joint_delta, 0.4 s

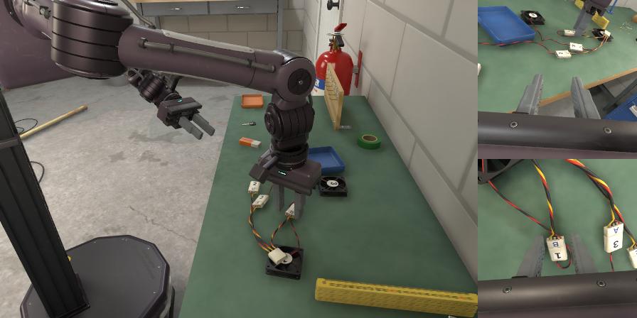R joints 103 93 -120 79 -69 5 58, 354 -619 27, 8 2 -100, -32 95 0, 33. L joints 42 6 -89 95 -6 -22 -123, 336 -314 84, 21 -91 -35, -93 -30 20, 35. Torso joints 725. Camera -35 -1026 491, 47 71 -52, 82 -57 -3

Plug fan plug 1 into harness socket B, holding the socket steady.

R539485595451412451458500 L512581517621473461525500
